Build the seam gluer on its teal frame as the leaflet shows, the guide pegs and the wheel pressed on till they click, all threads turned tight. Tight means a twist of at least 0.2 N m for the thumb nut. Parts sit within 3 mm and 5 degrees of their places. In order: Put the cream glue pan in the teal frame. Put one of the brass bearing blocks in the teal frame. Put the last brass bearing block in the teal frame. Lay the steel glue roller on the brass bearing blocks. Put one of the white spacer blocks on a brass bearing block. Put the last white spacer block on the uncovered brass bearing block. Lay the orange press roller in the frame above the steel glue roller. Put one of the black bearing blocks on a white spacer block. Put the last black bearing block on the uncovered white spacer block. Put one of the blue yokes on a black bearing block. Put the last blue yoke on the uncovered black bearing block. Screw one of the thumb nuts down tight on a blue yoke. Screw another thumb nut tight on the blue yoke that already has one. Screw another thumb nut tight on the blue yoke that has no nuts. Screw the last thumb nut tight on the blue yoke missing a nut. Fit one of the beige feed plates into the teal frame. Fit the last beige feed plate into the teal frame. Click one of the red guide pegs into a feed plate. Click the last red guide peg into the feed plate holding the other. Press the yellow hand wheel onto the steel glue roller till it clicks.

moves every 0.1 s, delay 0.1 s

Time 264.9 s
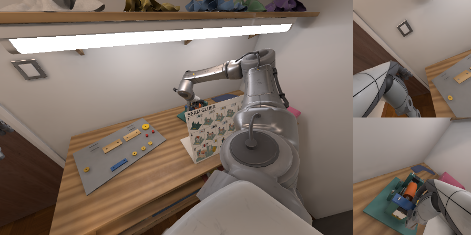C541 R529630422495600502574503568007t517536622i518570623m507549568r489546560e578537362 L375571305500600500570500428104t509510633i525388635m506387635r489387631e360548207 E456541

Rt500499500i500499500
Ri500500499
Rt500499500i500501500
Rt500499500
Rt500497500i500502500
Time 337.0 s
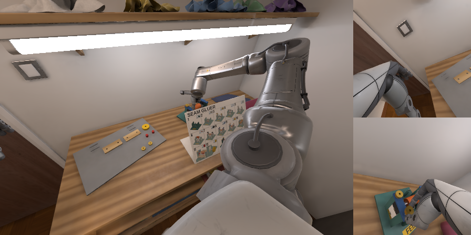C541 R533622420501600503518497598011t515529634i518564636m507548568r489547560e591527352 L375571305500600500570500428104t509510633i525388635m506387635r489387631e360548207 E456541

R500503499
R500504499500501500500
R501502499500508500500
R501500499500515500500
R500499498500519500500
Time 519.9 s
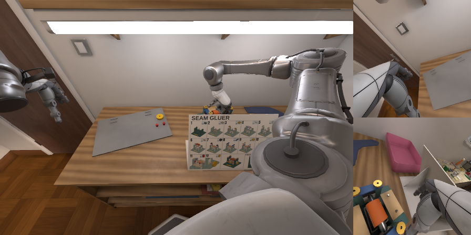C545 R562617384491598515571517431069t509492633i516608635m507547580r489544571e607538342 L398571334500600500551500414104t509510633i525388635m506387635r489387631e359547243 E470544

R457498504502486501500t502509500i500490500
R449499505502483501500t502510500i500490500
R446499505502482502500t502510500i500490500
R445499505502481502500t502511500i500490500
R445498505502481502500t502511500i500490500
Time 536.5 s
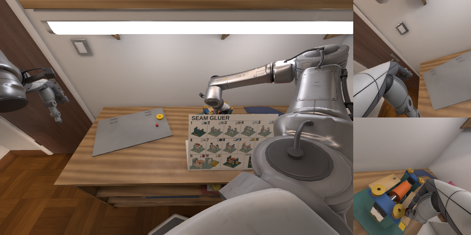C545 R568633387500600500587500550000t517541635i518559635m506547580r489544571e609536340 L398571335500600500551500414104t509510633i525388635m506387635r489387631e359547243 E470544

R500512498
R500513499
R500513499
R500513500
R500513500
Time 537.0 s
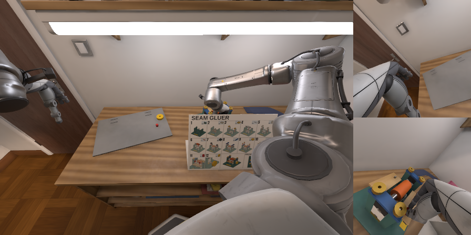C544 R568635388500600501587499550000t517542634i517561636m506547580r489544571e609537342 L398572335500600500551500414104t509510633i525388635m506387635r489387631e359548245 E470544

hold
hold
R500506500t499495501i500501501
R500498500t498490500i499505500
R500490500t498486500i499509500
R500481499i499510499
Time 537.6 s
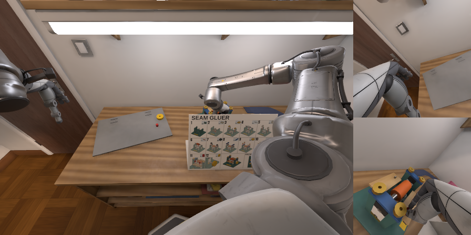C545 R568635387500600500587500550000t517539634i517562636m506547580r489544571e609537341 L397572335500600500551500414104t509510633i525388635m506387635r489387631e359548244 E470544

R500470497t499497500i499505500
R498464496t501502500i500501500
R489460498502499502500i500499500
R476460499504498504500
R462473500507496506500t500501500e488494508
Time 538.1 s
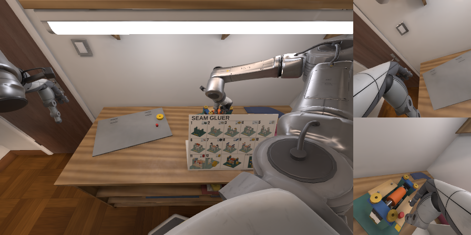C545 R565618387498600502586501551010t515532634i517569635m506547580r489544571e612529336 L398571335500600500551500414104t509510633i525388635m506387635r489387631e359547243 E470544

R451491499509495507500e480501517
R445503499509495507500e472508524
R444507499507494507500
R445510499505493505500
R446513500504492503500
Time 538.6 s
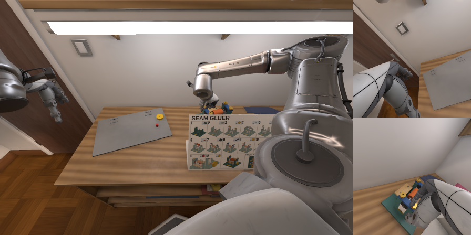C545 R541615387487598514582503557009t516532634i517569635m506547580r489544571e603531344 L398572335500600500551500414104t509510633i525388635m506387635r489387631e359547243 E470544

R446515501502491501500
R447517501500490499500
R447519501498488496500
R448520501497488495500
R448520502497488494500
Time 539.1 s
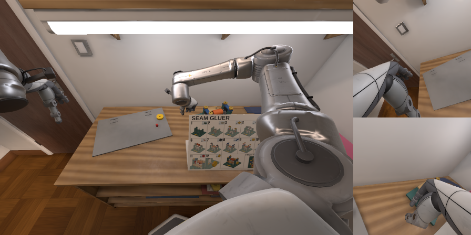C545 R511625388486598512569501572009t516532634i517569635m506547580r489544571e576542358 L398571334500600500551500414104t509510633i525388635m506387635r489387631e359547243 E470544

R448521502497487494500
R447521501497487494500
R448521501496488494500
R452520502497489494500
R459519502497490495500
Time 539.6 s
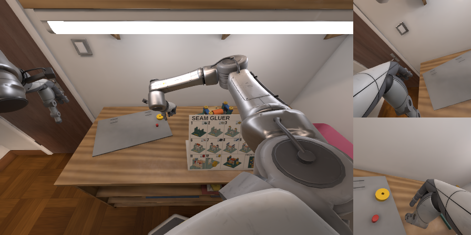C545 R484637389496600502552500585009t516532634i517569635m506547580r489544571e549551361 L398571334500600500551500414104t509510633i525388635m506387635r489387631e360547243 E470544

R473518500498493497500
R487517500499496499500
R497511500
hold
R502499500501500501500
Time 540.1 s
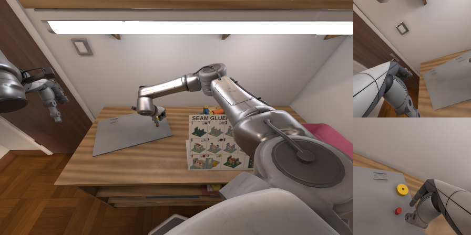C545 R474645389501600499544500590009t516532634i517569635m506547580r489544571e541556361 L398571334500600500551500414104t509510633i525388635m506387635r489387631e360547243 E470544

hold
hold
hold
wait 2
R502499499
hold
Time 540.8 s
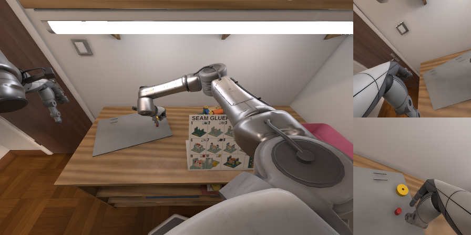C545 R474645390500600500544500590009t516532634i517569635m506547580r489544571e541556361 L398572334500600500551500414104t509510633i525388635m506387635r489387631e360547243 E470544

hold
hold
R495504502t499496500i499504500
R490510504
R489516504
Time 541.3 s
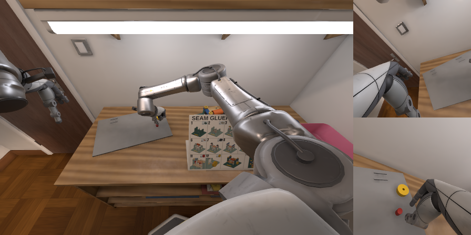C545 R473646391500600500544500590012t515530634i516571635m506547580r489544571e540557361 L398571334500600500551500414104t509510633i525388635m506387635r489387631e360547243 E470544

R492519503i500502500
R496518501
R500514499
R501507499
hold
